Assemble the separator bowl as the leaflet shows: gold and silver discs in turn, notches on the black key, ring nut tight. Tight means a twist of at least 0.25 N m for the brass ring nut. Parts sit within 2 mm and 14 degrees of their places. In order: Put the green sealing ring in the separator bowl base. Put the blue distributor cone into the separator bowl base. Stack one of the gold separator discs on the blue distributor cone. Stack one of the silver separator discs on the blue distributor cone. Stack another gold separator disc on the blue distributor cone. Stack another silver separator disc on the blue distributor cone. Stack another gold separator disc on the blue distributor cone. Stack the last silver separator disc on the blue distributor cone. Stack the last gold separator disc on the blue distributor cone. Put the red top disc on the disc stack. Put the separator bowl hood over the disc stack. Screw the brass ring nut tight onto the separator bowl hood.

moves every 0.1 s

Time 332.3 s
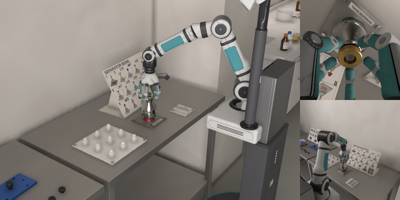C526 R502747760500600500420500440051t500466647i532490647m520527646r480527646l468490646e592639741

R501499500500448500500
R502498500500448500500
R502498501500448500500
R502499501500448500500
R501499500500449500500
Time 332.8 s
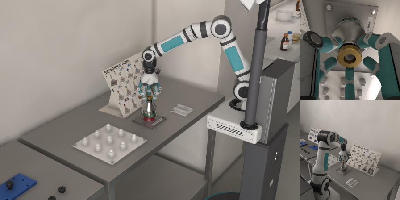C526 R502746760500600500517500401051t500466647i532490647m520527646r480527646l468490646e592640741

R501499500500449501500
R502499500500448501500t500504500i496501500m498498500r502498500l503501500
R502499500500448500500t500505500i495502500m497497500r503497500l505501500
R501499500500458500500t500505500i495502500m497497500
R501499500500479500500t500505500i495502500m497496500r503497500l505501500
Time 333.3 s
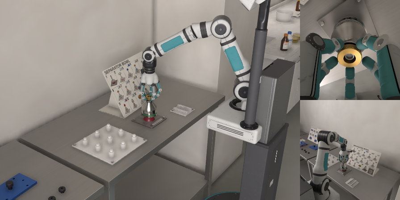C526 R502746760500600500586500450045t500470647i529491647m518525646r482525646l471491647e592639741

Rm498496500r502496500l504501500
Rt500503499i495501498m498497499r502497499l504501499
Rt500508496i489503494m494492495r506492495l510503495
Rt500510495i487504493m493490494r507490494l512504494
R502499500500502500500t500509496i489504495m494492496r506492496l510503495
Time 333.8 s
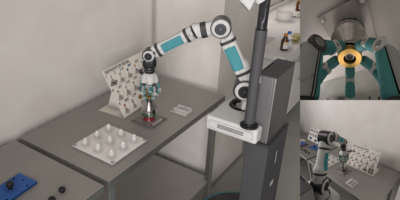C526 R502747760500600500591500459037t500473646i524492646m515521645r485521645l475492646e592640741

R502498500500520500500t500509495i488504494m493491495r507491495l512504494
R502498500500540500500t500510495i487504493m492490494r507490494l513504493
R502498500500550500500t500512494i484505492m491488493r509488493l515504492
R502498500500552500500t500513494i482506491m489486492r510486492l518504491
R502498500500552501500t500515493i480507489m488485490r511484490l520505490
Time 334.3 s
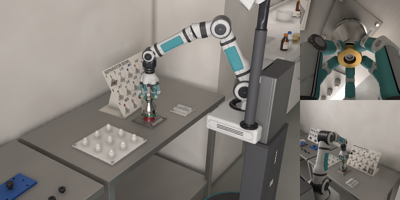C526 R502747760500600500543500410036t500474646i524492646m516521645r485521645l475492645e592640741

R502498500500552501500
R502498500500552500500i481507490
R501498500500552500500
R501498501500552500500
R502498501500552500500
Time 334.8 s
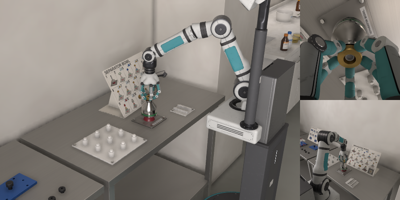C526 R502747760500600500447500415036t500474646i524493646m515521645r485521645l475492645e592639741

R502498501500552500500
R502498500500552500500
R502498501500552500500t500514493l520504489
R502498501500552500500
R502498501500552500500
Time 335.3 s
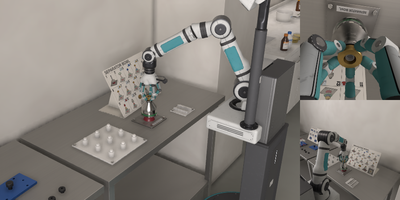C526 R502747760500600500400500498036t500474646i524493646m515521645r485521645l475493645e592640741

R502498501500552500500
R502498501500552500500
R502498501500552500500m487486490l520503490
R502498501500552500500
R502498501500552500500
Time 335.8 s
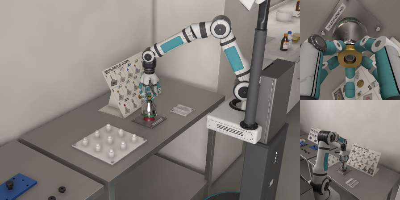C526 R502747760500600500444500583036t500474646i524493646m515521645r485521645l475492645e592640741

R502498501500552500500
R502498500500552500500
R503498500500552500500
R503498500500552500500
R502498500500552500500
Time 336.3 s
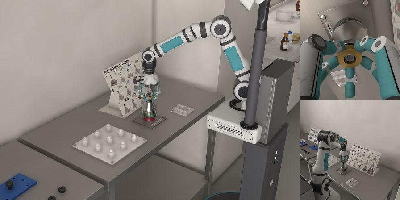C526 R502747760500600500539500592036t500474646i524493646m515521645r485521645l475492645e592640741

R502498500500552500500
R502498500500552500500t500513493i482506490m488487491r511485491l519503490
R502498500500552500500t500507497i491503496m494493496r505493496l509502496
R502498500500552500500t500499500i500500501m500500501r501500500l501500500
R502498500500540500500i501500500m500501500r500501500l499500500
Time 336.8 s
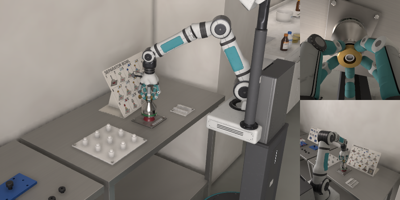C526 R502747760500600500596500527037t500474646i524492646m515521645r485521645l475492645e592640741

R502498500500519500500m500501500r500501500
Rt500500499i500500499m500501499r499500499l500500499
Rt500499499i501500499m500501499r499501499l499499499
Rt500497500i503500500m502503500r497503500l497498500
Rt500496500i504500499m502503500l497498500
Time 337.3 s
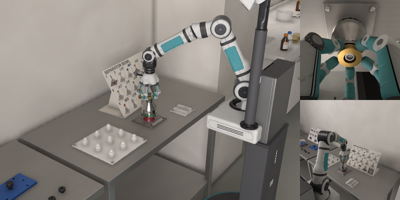C526 R502747760500600500600500500042t500471646i527491646m517523645r483523645l472491645e592640741

R501499500500496500500t500498500i502500500m501502500r499501500l498499500
R501499500500478500500t500498500i503499500m501501500r499501500l498500500
R502499500500458500500m501501501r499501501l498500501
R502499500500450500500t500499501i502499501m501502501r499502501
R502499500500448500500t500499501r499502501
